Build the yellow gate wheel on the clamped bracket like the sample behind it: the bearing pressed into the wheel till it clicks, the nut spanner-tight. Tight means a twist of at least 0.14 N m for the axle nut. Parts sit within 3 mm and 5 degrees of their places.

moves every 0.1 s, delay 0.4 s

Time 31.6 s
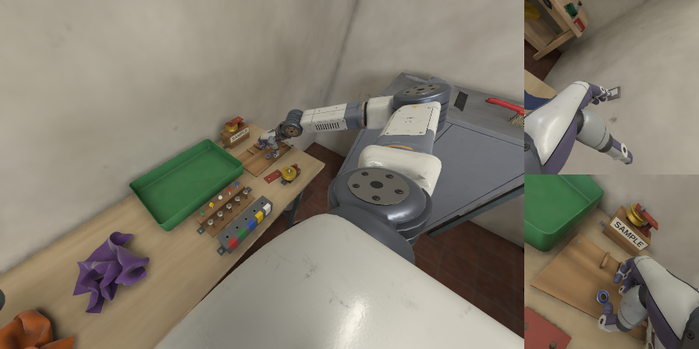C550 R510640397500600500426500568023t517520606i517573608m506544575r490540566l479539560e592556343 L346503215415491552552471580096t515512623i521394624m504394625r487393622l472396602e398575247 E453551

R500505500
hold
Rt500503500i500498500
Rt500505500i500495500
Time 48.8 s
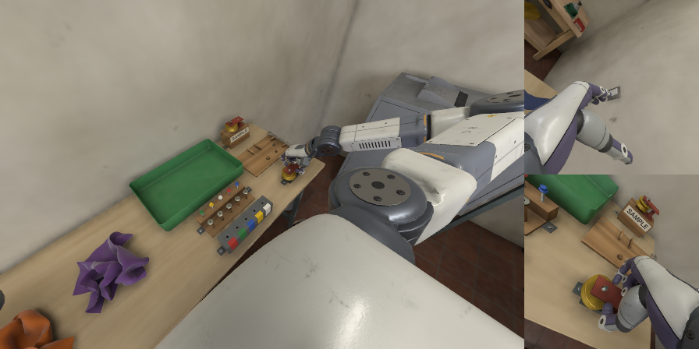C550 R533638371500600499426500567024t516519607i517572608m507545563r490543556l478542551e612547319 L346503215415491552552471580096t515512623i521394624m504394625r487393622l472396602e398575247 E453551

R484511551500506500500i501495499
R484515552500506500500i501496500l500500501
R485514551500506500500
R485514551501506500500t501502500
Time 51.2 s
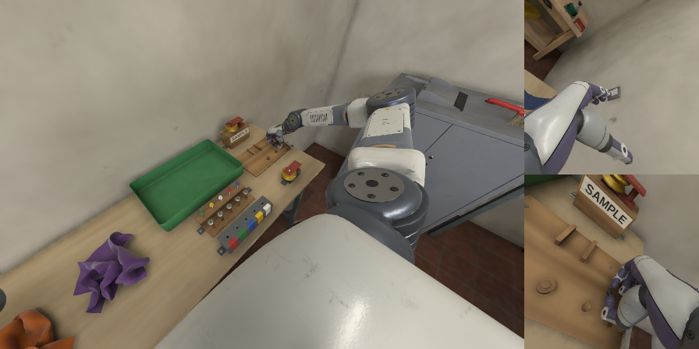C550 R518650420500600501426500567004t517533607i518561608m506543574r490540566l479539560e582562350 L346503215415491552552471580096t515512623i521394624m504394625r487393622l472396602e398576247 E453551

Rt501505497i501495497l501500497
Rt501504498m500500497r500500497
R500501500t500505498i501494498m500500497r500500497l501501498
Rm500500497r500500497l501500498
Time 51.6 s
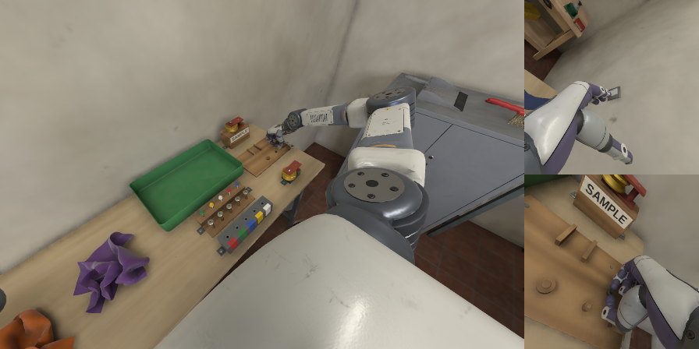C550 R518650420500600501426500567003t517532606i518559607m506543574r490540566l478539559e582562350 L346503215415491552552471580096t515512623i521394624m504394625r487393622l472396602e398576247 E453551

Rm500500497r500500497l500500498
Rt500504498i501495498l500500498
Rt500502499i500498499m501500500r500501500l500501500
Rt500499500i500501500m500500502r500500502l500500501
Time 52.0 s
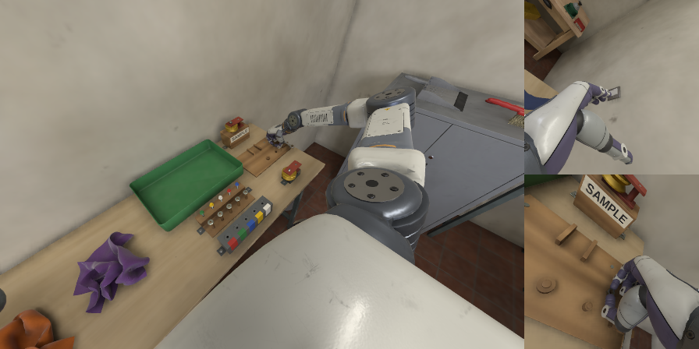C550 R518650420500600501426500567002t518534605i519558607m506543569r490540562l479540556e582562350 L346503215415491552552471580096t515512623i521394624m504394625r487393622l472396602e398576247 E453551

Rt500497501i500503500
Rr500500501
Rt500498500
Rt499502500i499498501m500500505r500500505l500499504
Rt499505500i500496501
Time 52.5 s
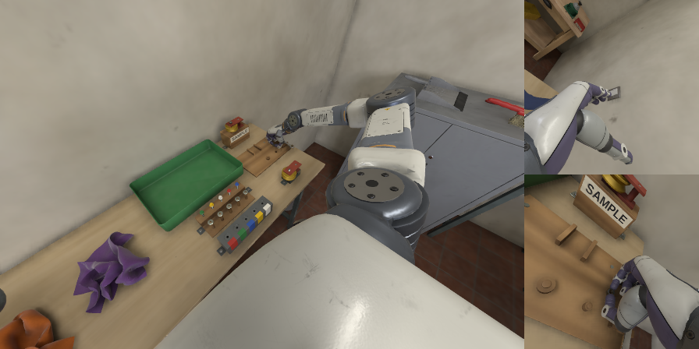C550 R518650420500600501426500567002t518534606i519558607m507543568r490541561l479540555e582562350 L346503215415491552552471580096t515512623i521394624m504394625r487393622l472396602e398576247 E453551

hold
Rt500500499i500499500
Rt500502498i500498498m500500499r500500498l501500499
Rt501504497i501495497m500500497r500500497l501500497
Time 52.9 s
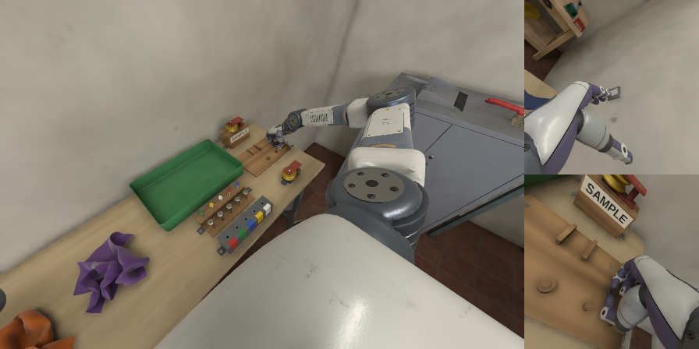C550 R518650420500600500426500567005t518532606i519560607m506543571r491540563l479539556e582562350 L346503215415491552552471580096t515512623i521394624m504394625r487393622l472396602e398576247 E453551

Rt501505498
Rt501505498i501494498m500500497r500500497l501500497
Rm500500497r500500497
Rt500505498m500500497l500501498
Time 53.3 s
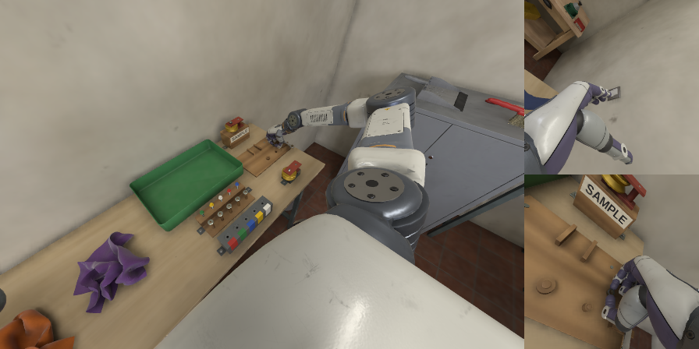C550 R518650420500600501426500567002t517533606i518558607m506543574r490540566l479539559e582562350 L346503215415491552552471580096t515512623i521394624m504394625r487393622l472396602e398576247 E453551

Rt500506498m500500497r499500497l500500498
hold
R500500500m500500497r500501497l500501498
R500496500
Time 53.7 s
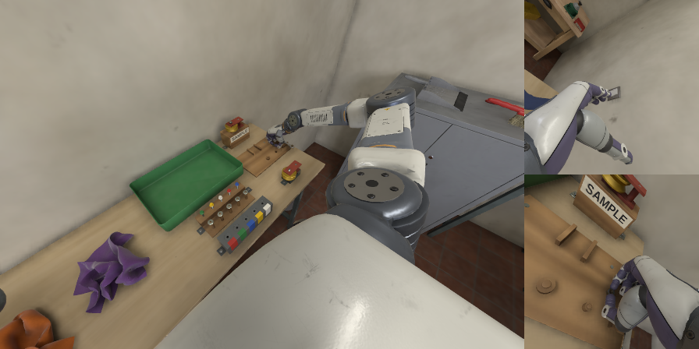C550 R518650420500600501426500567001t518534606i518558607m507543570r491540562l480539555e582562350 L346503215415491552552471580096t515512623i521394624m504394625r487393622l472396602e398576247 E453551

R501489500499499500500i501494497m500500497r500501498
R501478498500495500500
R502474493500488500500m500501498r499501499l500501499
R503479487500477500500
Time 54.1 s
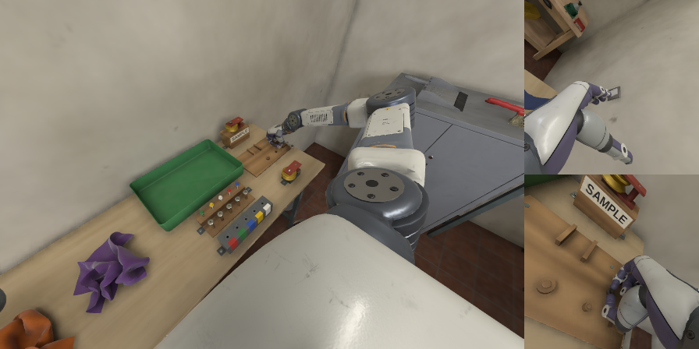C550 R518650420500600500426500567001t518534606i518558608m507543566r490540559l479539553e582562350 L346503215415491552552471580096t515512623i521394624m504394625r487393622l472396602e398576247 E453551

R504488481499467500500
R505493477499458500500m500501500r500501499
R505494473500453501500
R506494472500450501500
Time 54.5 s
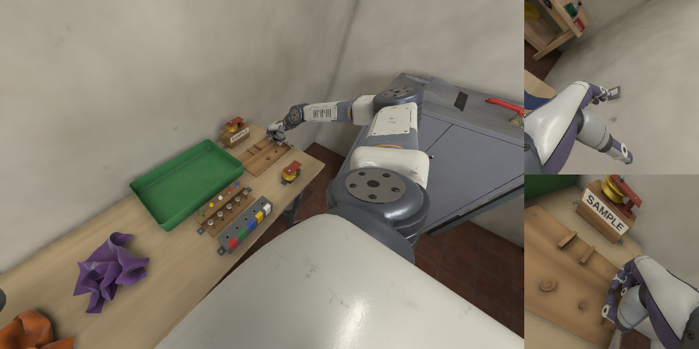C550 R519643419501600500421500562001t518535606i518558608m507544563r490541557l479541552e585560348 L346503215415491552552471580096t515512623i521394624m504394625r487393622l472396602e398576246 E453551

R506494471500450500500
R506494472500449500500e486503509
R507495471499449499500e484501510
R507495472499449499500
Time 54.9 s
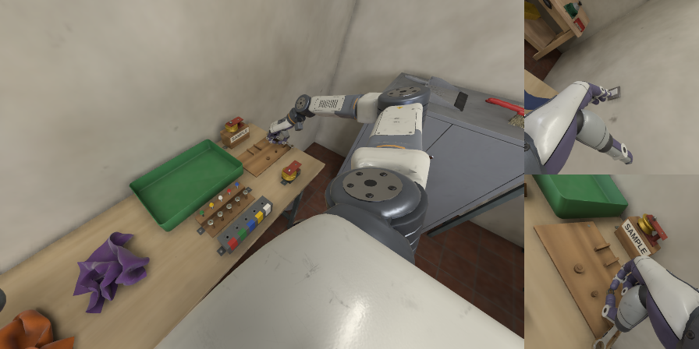C550 R521639410500600500401500513002t518535606i518558608m507545563r490542556l478541551e586559348 L346503215415491552552471580096t515512623i521394624m504394625r487393622l472396602e398576246 E453551

R507495471499450499500
R507494471500449499500
R506494471500450499500
R506495472500449499500
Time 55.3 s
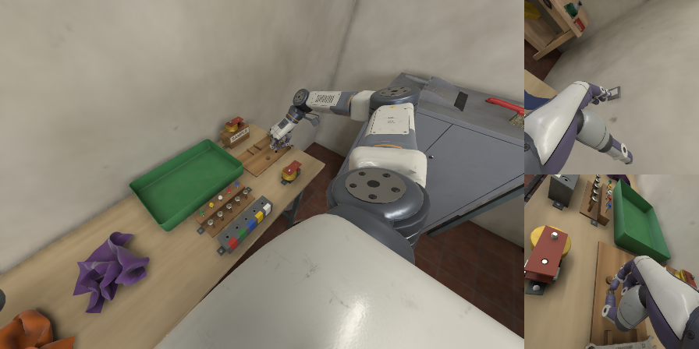C550 R523637399499600501415500447002t518535606i518558608m507545563r490542556l478541551e582560350 L346503215415491552552471580096t515512623i521394624m504394625r487393622l472396602e398575247 E453551

R507495472500450499500
R507494472500450499500e499495501
R507494472500451499500
R506495474500453499500
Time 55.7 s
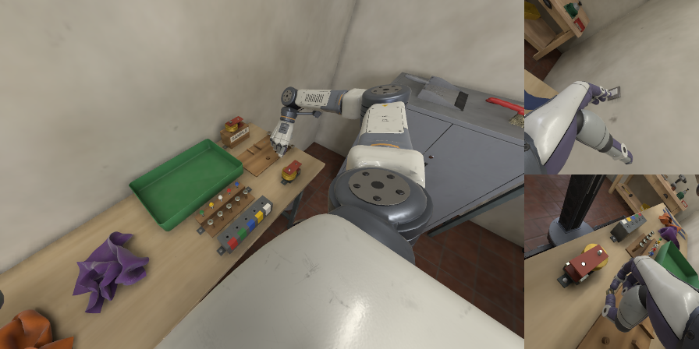C550 R526634387499600500469500405002t518535606i518558608m507545563r490542556l478541551e578561353 L346503215415491552552471580096t515512623i521394624m504394625r487393622l472396602e398575247 E453551

R505498476500458499500
R504505480500465499500
R504510485500473499500
R502508492500485499500
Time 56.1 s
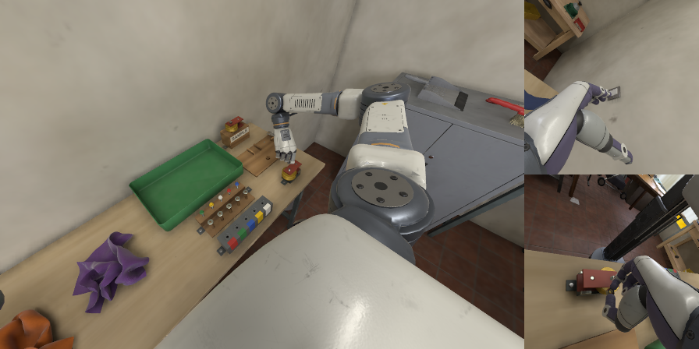C550 R528632376499600500536500407002t518535606i518558608m507545563r490542556l478541551e577559353 L346503215415491552552471580096t515512623i521394624m504394625r487393622l472396602e398575247 E453551

hold
hold
R500500500
hold
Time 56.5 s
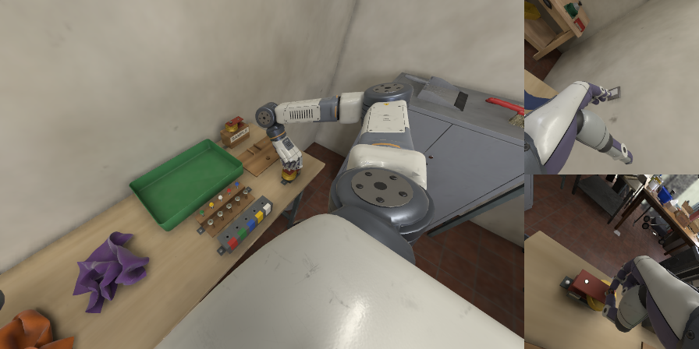C550 R530633368500600500576500436002t518535606i518558608m507545563r490542556l478541551e579560352 L346503215415491552552471580096t515512623i521394624m504394625r487393622l472396602e398575247 E453551

R500501499
R501503499t501505498r500501499
R501504499
R501505500
R500505500i501493496
R500506500
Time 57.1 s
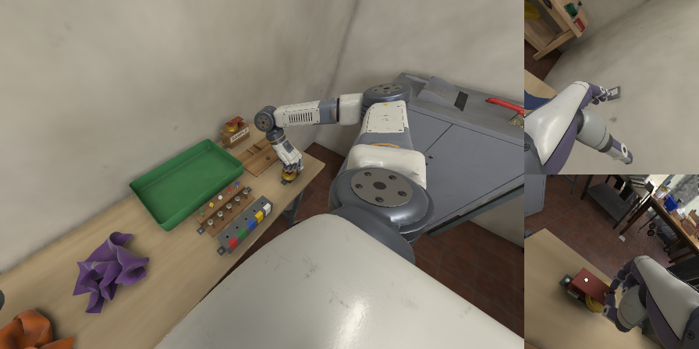C550 R530634367500600500579500439002t518535606i518558608m507545563r490542556l478541551e578560352 L346503215415491552552471580096t515512623i521394624m504394625r487393622l472396602e398575247 E453551

R500506500
R500504501
hold
hold
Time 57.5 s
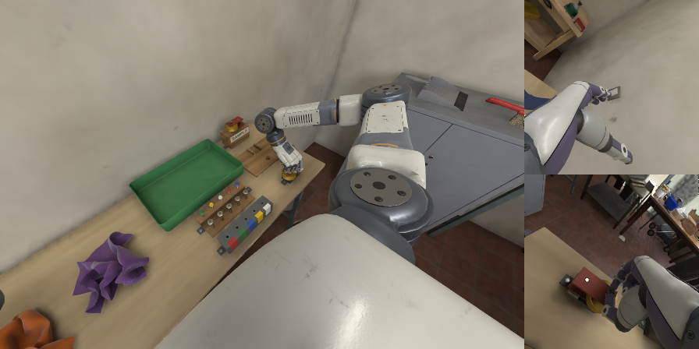C550 R531635366500600500579500439002t518534606i518558607m507545563r490543556l478541551e578560353 L346503215415491552552471580096t515512623i521394624m504394625r487393622l472396602e398575247 E453551

R500500501500524501500
R499499502500549501500
R499499502500564500500
R499500502500566500500
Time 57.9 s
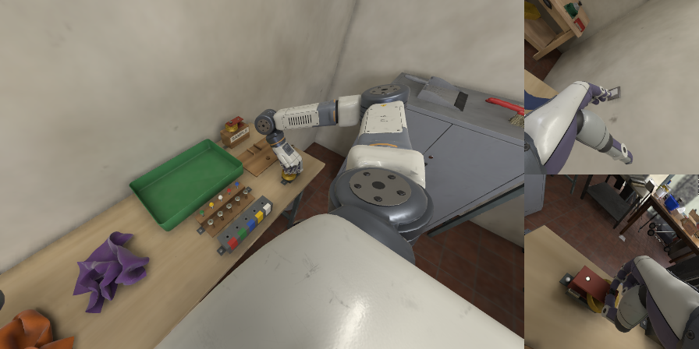C550 R531637366500600500579500439002t518534606i518557607m507545563r490543556l478541551e578560353 L346503215415491552552471580096t515512623i521394624m504394625r487393622l472396602e398575247 E453551

R500500502500566500500
R501500502500565501500
R501500502500566501500
R501500502500566501500e537483467 Le500501500
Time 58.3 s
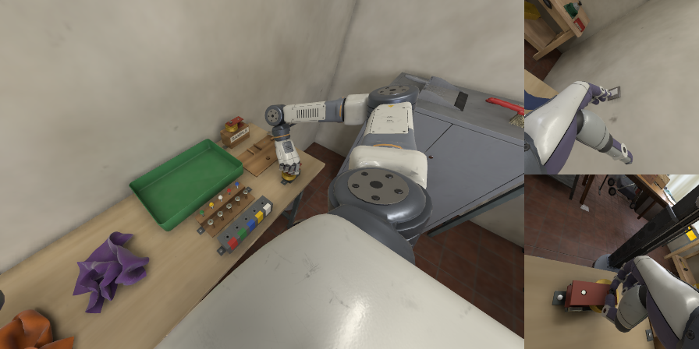C550 R530636367501600500527500404002t518534606i518558608m507545563r490543556l478541551e581560351 L346503215415491552552471580096t515512623i521394624m504394625r487393622l472396602e398575247 E453551

R502500502500566500500
R502500502500565501500
R503500501500559501500
R502500500501552501500
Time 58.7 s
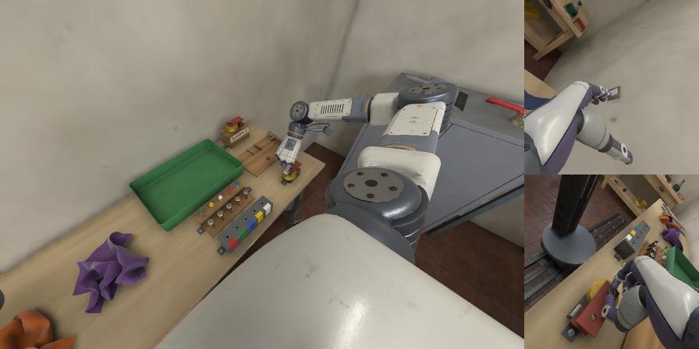C550 R530636367500600500443500418002t518534606i518558607m507545563r490543556l478541551e593555343 L346503215415491552552471580096t515512623i521394624m504394625r487393622l472396602e398575247 E453551

R502500500501544500500
R502500500500533500500e506483488
R501500500500523501500
R501500500500518501500
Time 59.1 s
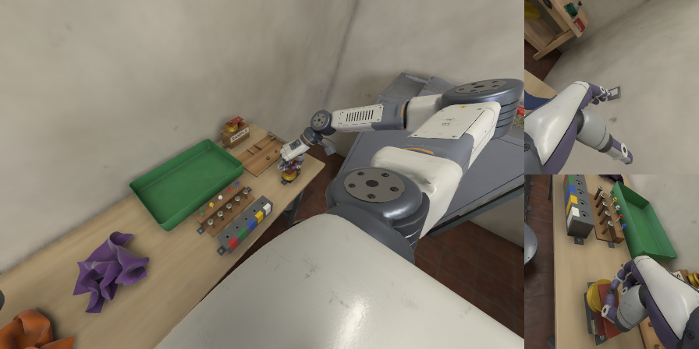C550 R531637368500600500401500488002t518534606i518558608m507545563r490543556l478541551e606548329 L346503215415491552552471580096t515512623i521394624m504394625r487393622l472396602e398575247 E453551

R501500500500517500500
R501500499500517500500e496485502
R501500499500516500500
R501500499500516500500
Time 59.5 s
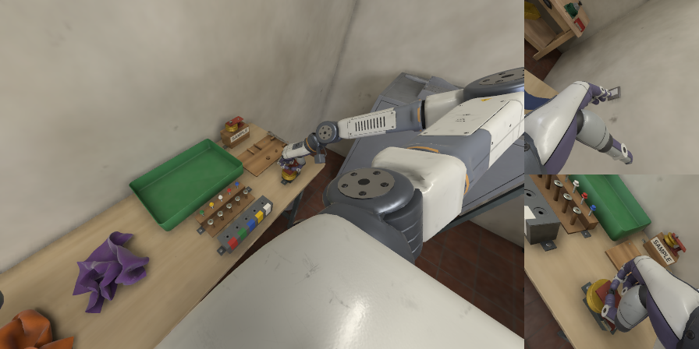C550 R531636368500600500405500530002t518534606i518558608m507545563r490543556l478541551e609541324 L346503215415491552552471580096t515512623i521394624m504394625r487393622l472396602e398575247 E453551

R501500498500520500500
R501500499500526500500
R501500499500530500500
R501500499500532500500
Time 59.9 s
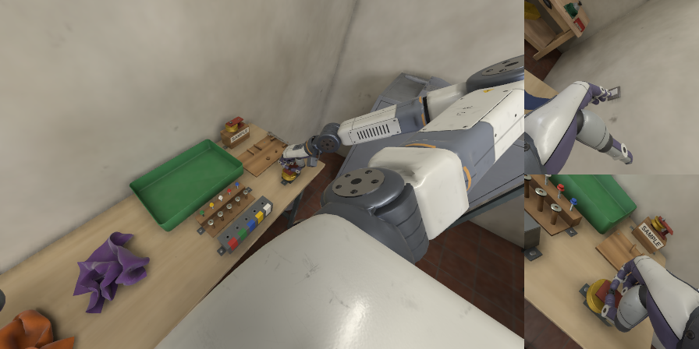C550 R531637368500600500414500551002t518534606i518558608m507545563r490543556l478541551e607537324 L346503215415491552552471580096t515512623i521394624m504394625r487393622l472396602e399576246 E453551

R501500499500538500500
R500501498500549500500
R500501498500558500500
R500500498500562500500
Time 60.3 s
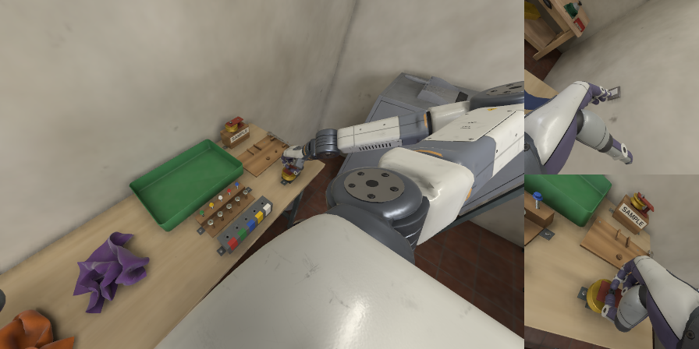C550 R531637368500600500437500578002t518534606i518558608m507545563r490543556l478541551e611544320 L346503215415491552552471580096t515512623i521394624m504394625r487393622l472396602e398576247 E453551

R499500498500564500500
R499500498500565499500
R499500499499565499500
R498500499499566499500
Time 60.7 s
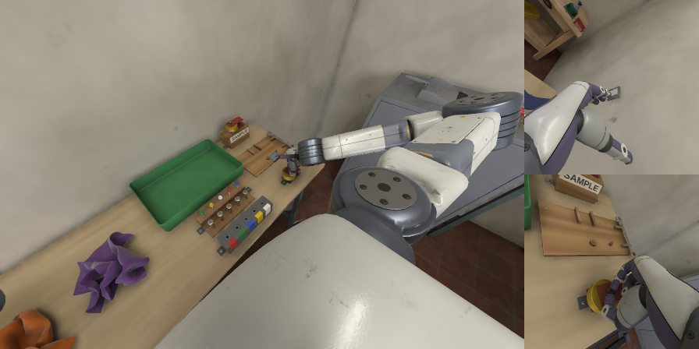C550 R532637367500600500501500600002t518534606i518558607m507545563r490543556l478541551e608553326 L346503215415491552552471580096t515512623i521394624m504394625r487393622l472396602e398576247 E453551

R498500499499556499500
R498500499499533499500e480499514
R499500500499512500500t500504499i501496498
R499500500t500501500i500499500
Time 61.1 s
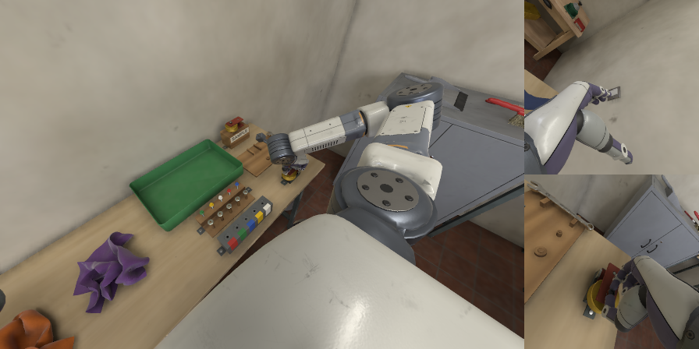C550 R532637367499600500578500563003t518534607i518557607m507545563r490543556l478541551e590557345 L346503215415491552552471580096t515512623i521394624m504394625r487393622l472396602e398576247 E453551

Rt500498500i500502500
Rt501496500i500504500
Rt500495500i499505500
Rt500497500i499504500m500500501r500499501l500500501
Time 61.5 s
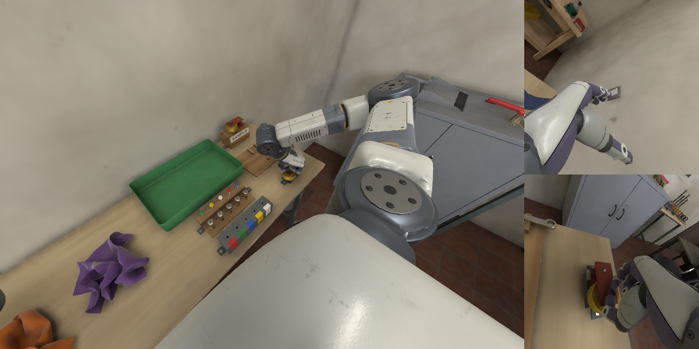C550 R532637367500600501596499527003t517533607i518558608m507545563r490543556l478541551e581557351 L346503215415491552552471580096t515512623i521394624m504394625r487393622l472396602e398576247 E453551

Ri499503500m500499505r500498504l500500503
Rt500501500m500498507l500499503
R500501500500491500500i500501500m500498508r500499506l501498505
R501501501500468500500m500500506r500499505l500499503
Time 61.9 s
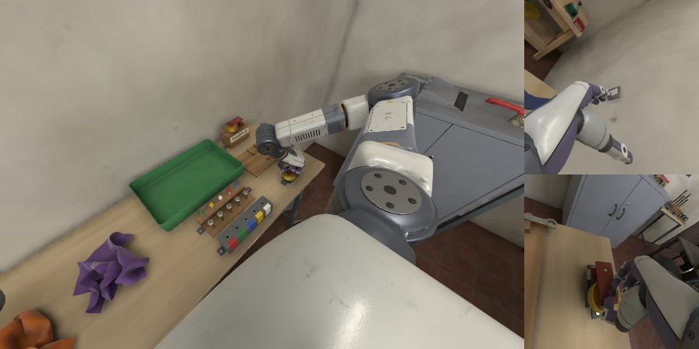C550 R531637367500600500596500527010t518529607i518562608m507545563r490543556l478541551e581557351 L346503215415491552552471580096t515512623i521394624m504394625r487393622l472396602e398575246 E453551

R502500500500447500500r500499504l500500503
R502499500500437500500r500500502l500500502
R501499500500435500500m500500501r500500502
R500499501500435500500l501500501e551492448
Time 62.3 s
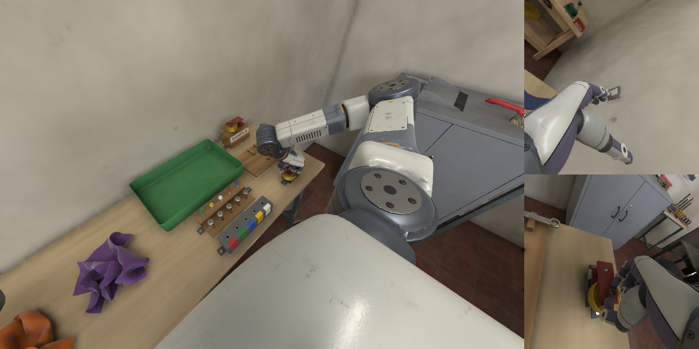C550 R531637367500600500594500535009t518529607i518564608m507543571r490541562l478540556e581557351 L346503215415491552552471580096t515512623i521394624m504394625r487393622l472396602e398575246 E453551

R500500501500434500500l501500501
R500500501500435501500e539487447
R500499501500440501500l500499501
R500499502501451502500
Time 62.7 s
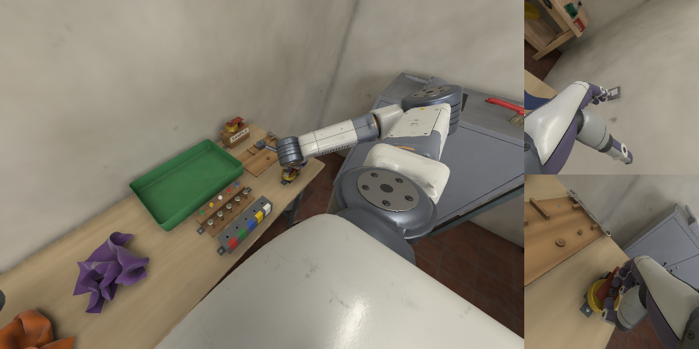C550 R532637367500600499536501593010t518529607i518565608m507544574r490540565l478540558e596556340 L346503215415491552552471580096t515512623i521394624m504394625r487393622l472396602e398575247 E453551

R500499501501461501500
R500499501500466501500
R499499501500470501500
R499500501500476501500e488475513
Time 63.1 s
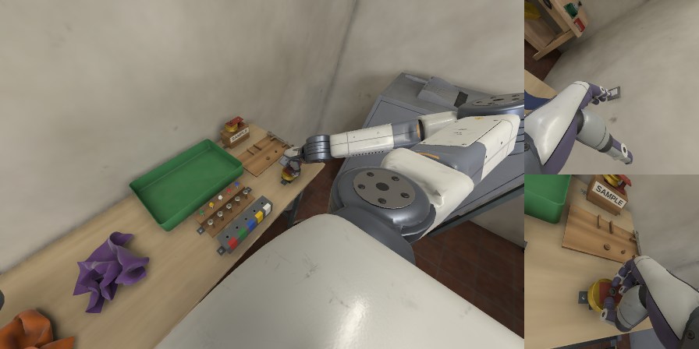C550 R531637368501600499454501589010t518529607i518565608m507543574r490540566l479539559e611551322 L346503215415491552552471580096t515512623i521394624m504394625r487393622l472396602e398575247 E453551

R499500501500481501500
R500500501500484500500e490487510
R500500501500485500500
R500500500500485500500
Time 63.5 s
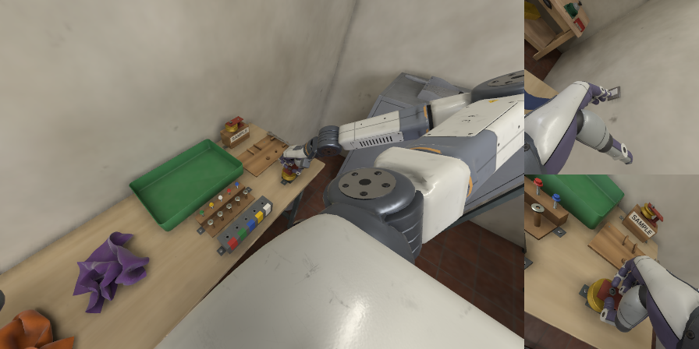C550 R531637368500600500420501560010t518529607i518565608m507543574r490540566l479539560e610541321 L346503215415491552552471580096t515512623i521394624m504394625r487393622l472396602e398575247 E453551

R500500500500485500500
R499500500500484500500
R499500500500484500500
R499501499500475500500
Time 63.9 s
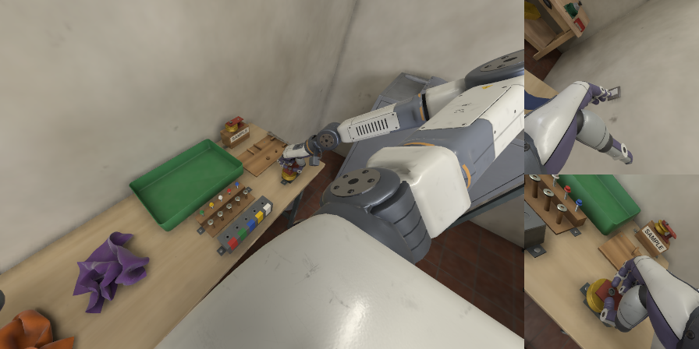C550 R531637368500600500409500541010t518529607i518565608m507543574r490540566l479539560e606535325 L346503215415491552552471580096t515512623i521394624m504394625r487393622l472396602e398575246 E453551

R499501499500462500500
R498500500500452500500
R498500500500443500500
R499500500500439500500
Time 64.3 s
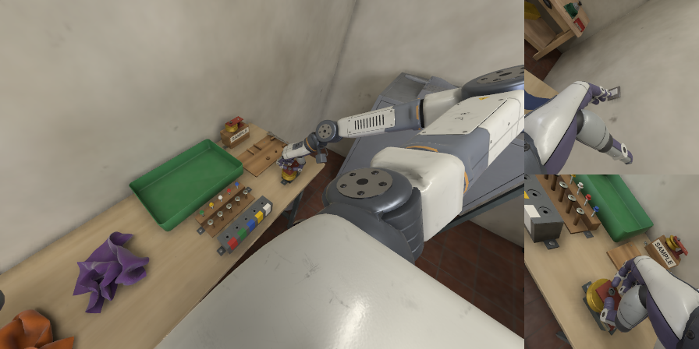C550 R531637368500600500402500520010t518529607i518565608m507543574r490540566l479539560e608541325 L346503215415491552552471580096t515512623i521394624m504394625r487393622l472396602e398575246 E453551

R499500499500436500500
R499500499500435499500
R500501498500435499500
R500501498500435499500
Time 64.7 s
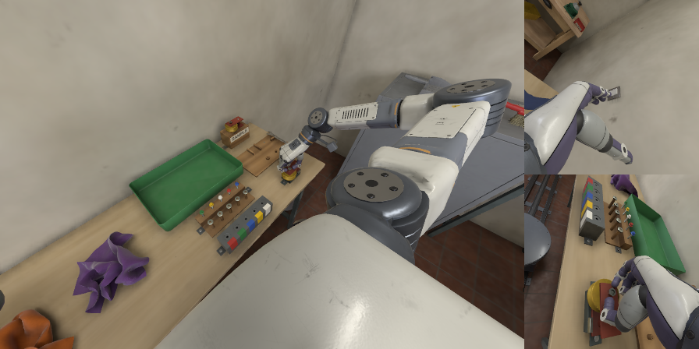C550 R530637368500600500411500454010t518529607i518565608m507543574r490540566l479539560e604549332 L346503215415491552552471580096t515512623i521394624m504394625r487393622l472396602e398575246 E453551

R501501498500434499500
R501501499501434499500e471507519
R501501500501435499500
R501500500501441499500
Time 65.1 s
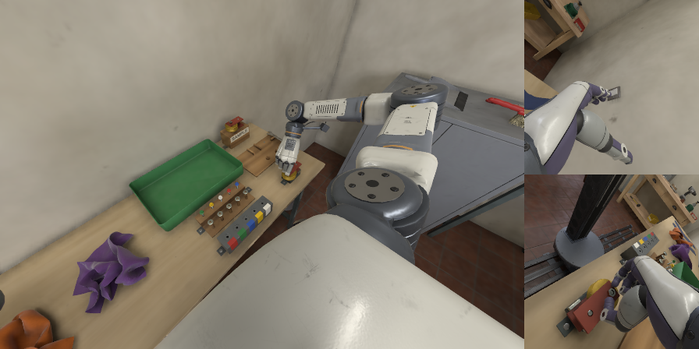C550 R530636367499600500479500402010t518529607i518565608m507543574r490540566l479539560e591557344 L346503215415491552552471580096t515512623i521394624m504394625r487393622l472396602e398575246 E453551

R501500499501462499500
hold
hold
R500501501500500499500
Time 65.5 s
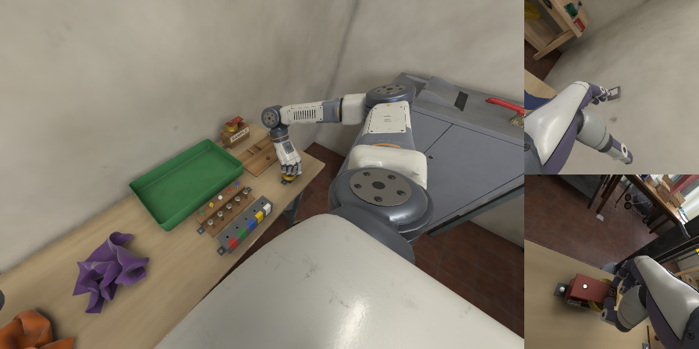C550 R531636367499600499563500423010t518529607i518565608m507543574r490540566l479539560e580560351 L346503215415491552552471580096t515512623i521394624m504394625r487393622l472396602e398575246 E453551

hold
Rt500501500i500499500
Rt500505500i501495500
hold
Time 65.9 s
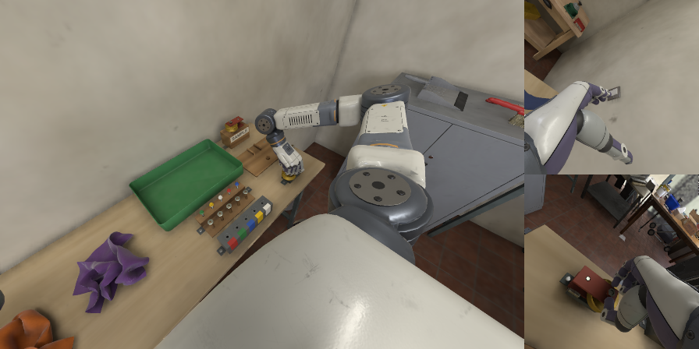C550 R531636366500600500579500439010t518529607i518565608m507544574r490540566l479539560e578560352 L346503215415491552552471580096t515512623i521394624m504394625r487393622l472396602e398575246 E453551

Ri501495500
Ri500495500
Rt500497499i500499499
Rt500500498i500498498l500500499
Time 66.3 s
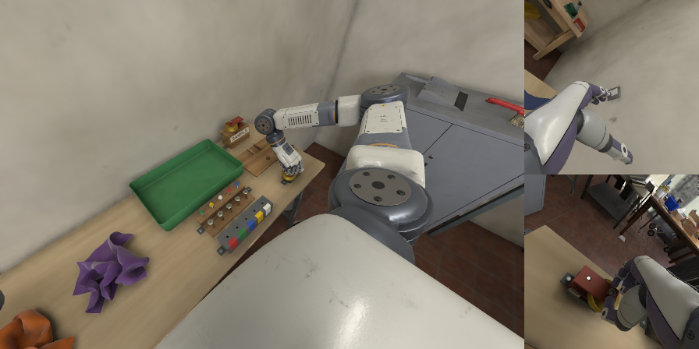C550 R531636367500600500579500439005t518532607i518562608m507544574r490540566l479539560e578561353 L346503215415491552552471580096t515512623i521394624m504394625r487393622l472396602e398575247 E453551

Rt501503497i501496497m500500497r500500497l501500498
R500500500t501505498i501494497l501501497
Rm500500497r500500497
Rt500505499i501494498m500500497r500500497l501500497
R500500501500515500500t500505498m500500497r500500497l500500498
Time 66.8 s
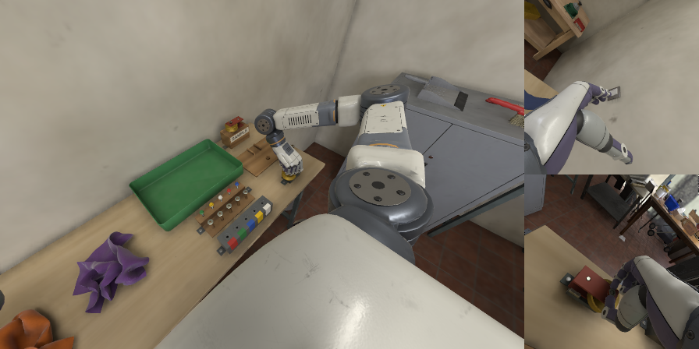C550 R531637367500600500579500439003t518533606i518559608m507544574r490540566l478539559e578561353 L346503215415491552552471580096t515512623i521394624m504394625r487393622l472396602e398575247 E453551

R499501501500539500500i501493497m500500497r500500497l500500498
R499501501500558500500m500500497r500500497l500500498
R499501501500564501500m500500497l500501498
R499501502500566501500
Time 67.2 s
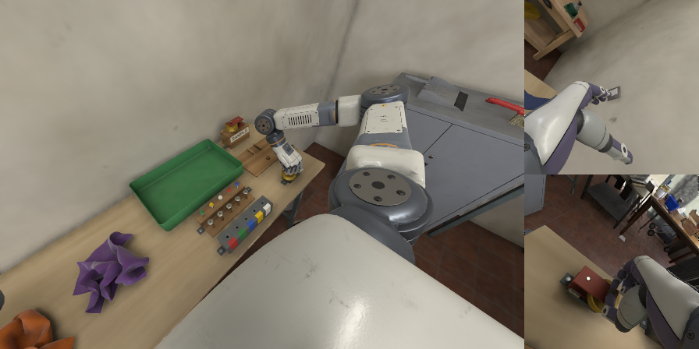C550 R531636366500600500579500438002t518534606i519558608m507544569r490540561l479539555e578561353 L346503215415491552552471580096t515512623i521394624m504394625r487393622l472396602e398575247 E453551

R500501502500565500500m500501497r500501498l500501498
R500501502500565500500
R501501502500565500500
R501501502501564501500r499502499l500501499e536481466
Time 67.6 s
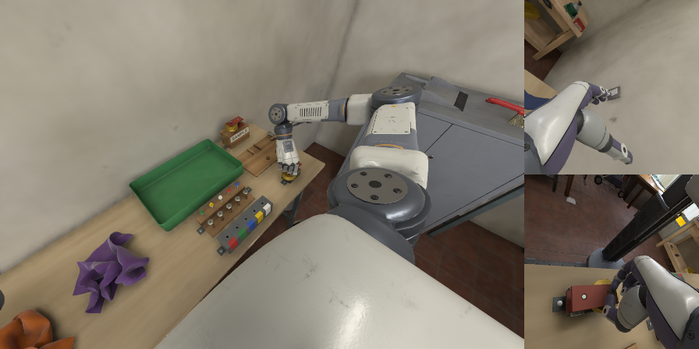C550 R530637367500600500514500401002t518534606i518558608m507544565r490540558l479540553e583560350 L346503215415491552552471580096t515512623i521394624m504394625r487393622l472396602e398575246 E453551

R502501502501565501500
R502501501500561501500e530481464
R502501501500554500500
R502501501500548500500
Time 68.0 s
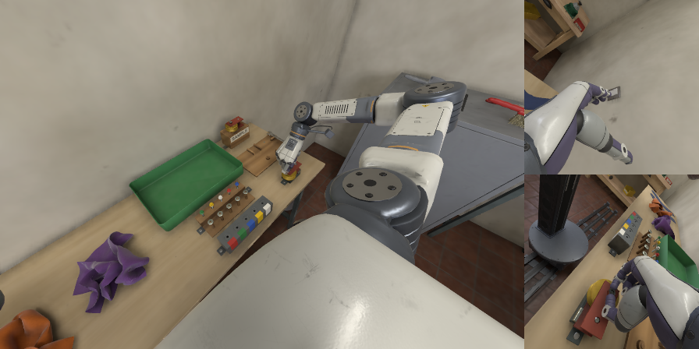C550 R530637368501600500432500427002t518534606i518558608m507545563r491541557l478541551e595554341 L346503215415491552552471580096t515512623i521394624m504394625r487393622l472396602e398575247 E453551

R502501500501537500500
R501500500501525501500
R501501500500517500500
R501501500500514500500
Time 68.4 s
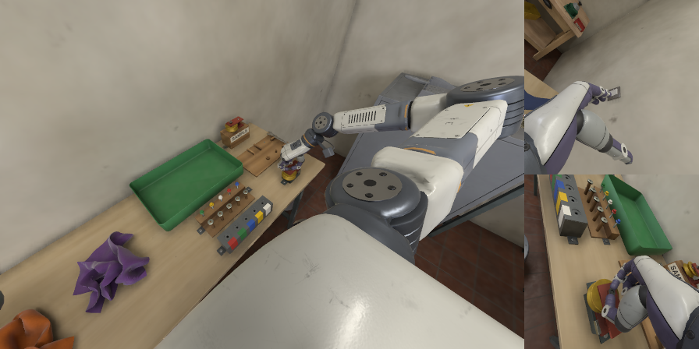C550 R531637368501600500400501498002t518534606i518558608m507545563r490542556l478542551e607547328 L346503215415491552552471580096t515512623i521394624m504394625r487393622l472396602e398575247 E453551

R501501500500514500500
R501501500500514500500e496488502
R501501499500515500500
R501501499500515500500
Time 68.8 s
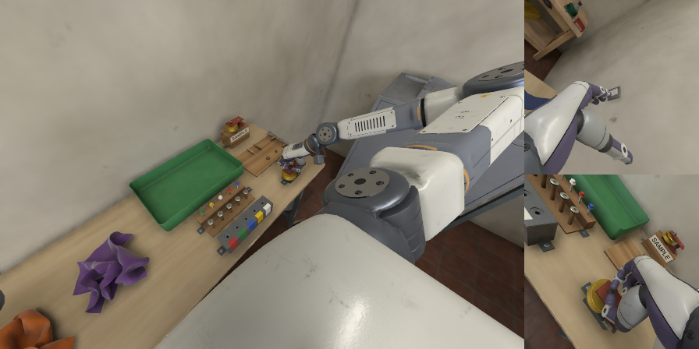C550 R531637368500600500406501533002t518534606i518558608m507545563r490542556l478542551e608540325 L346503215415491552552471580096t515512623i521394624m504394625r487393622l472396602e398575247 E453551

R501501499500516500500
R501501499500521500500
R501501499500526500500
R501501499500529500500
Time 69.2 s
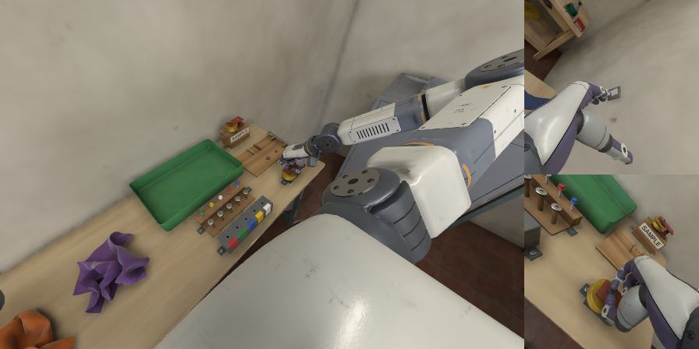C550 R531637368500600500414500551002t518534606i518558608m507545563r490542556l478542551e606535325 L346503215415491552552471580096t515512623i521394624m504394625r487393622l472396602e398575247 E453551

R501501499500529500500
R501501499500537500500
R500501499499549500500
R500501499500559501500
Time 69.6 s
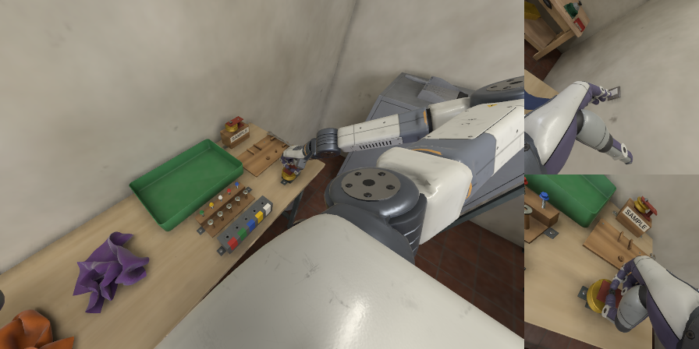C550 R531637368500600500433500574002t518534606i518558608m507545563r490542556l478542551e611543321 L346503215415491552552471580096t515512623i521394624m504394625r487393622l472396602e398575247 E453551

R500501499500564500500
R500501499500565500500
R499501499499565499500
R499501499499565499500
